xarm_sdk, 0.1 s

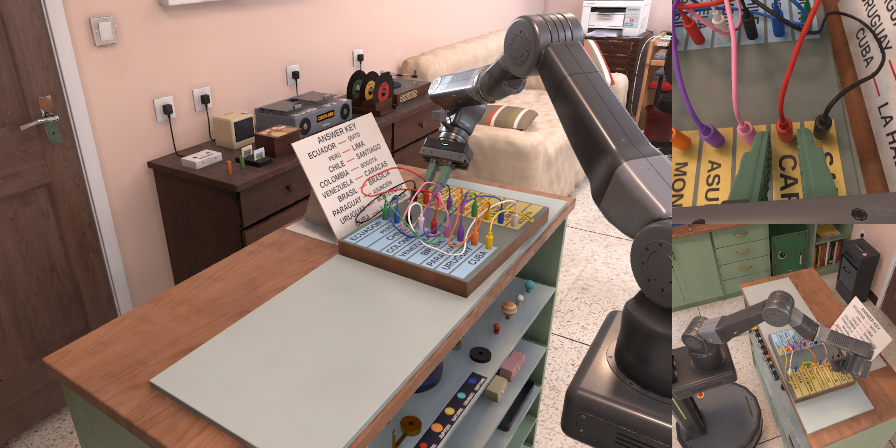R 602 -279 75, 2 71 -70, 100 -3 0, 19. Base. Camera 38 799 562, 56 -71 -43, -80 -60 -4
arm.set_servo_cartesian([601.7, -279.4, 75.2, -179.7, -45.3, 88.1])
arm.set_gripper_position(150)
base.move(0.0, 0.0, 0.0)

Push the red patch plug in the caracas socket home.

arm.set_servo_cartesian([602.2, -272.4, 71.6, -179.7, -45.2, 88.0])
base.move(-0.2, 0.0, 0.0)
